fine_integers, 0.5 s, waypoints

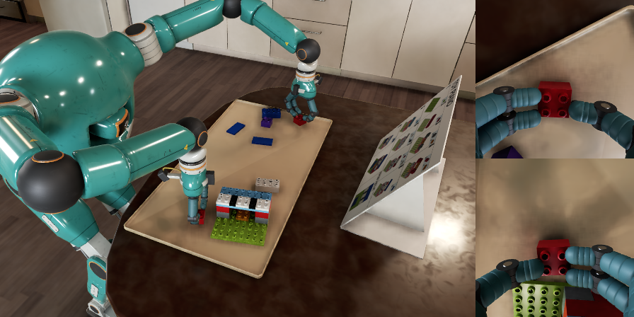R 457 -87 28, 1 -1 -100, -36 93 -1, 19, tips 0 -18 130, 12 17 130, -12 17 131. L 544 448 24, 0 0 -100, 89 -46 0, 24, tips 0 21 129, 12 -20 131, -12 -20 131. Base. Camera 832 -648 722, -34 71 -62, 90 43 0
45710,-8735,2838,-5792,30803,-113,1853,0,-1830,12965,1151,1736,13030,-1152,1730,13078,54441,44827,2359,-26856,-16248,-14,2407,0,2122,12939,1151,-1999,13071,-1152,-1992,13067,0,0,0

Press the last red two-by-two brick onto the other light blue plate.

47125,-6002,8299,-5041,30968,-111,367,0,-1385,12717,1151,1393,12866,-1151,1280,12888,54437,44829,2366,-26857,-16249,-16,2400,0,2141,12948,1151,-1972,13115,-1151,-1966,13101,-8,16,0
